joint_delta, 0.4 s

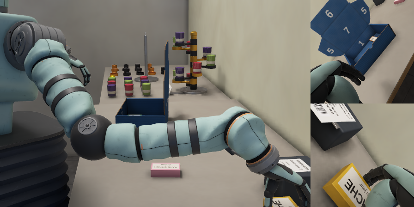R joints -6 54 44 69 66 -71 10, 288 -780 47, -8 -11 -99, 80 -60 0, 54, tips 13 6 105, 18 72 105, 3 73 105. L joints 25 57 -6 124 103 -95 21, 428 238 151, 0 0 -100, -62 78 0, 55, tips 12 -5 105, 17 -73 105, 4 -73 105. Torso joints 227. Base. Camera -391 -1159 464, 64 73 -25, 75 -66 -2

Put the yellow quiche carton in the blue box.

R430482509705597405528485t501506500i500495500m500498500 L499499500499499500499501t500500500i500500500m500501500 B500500500
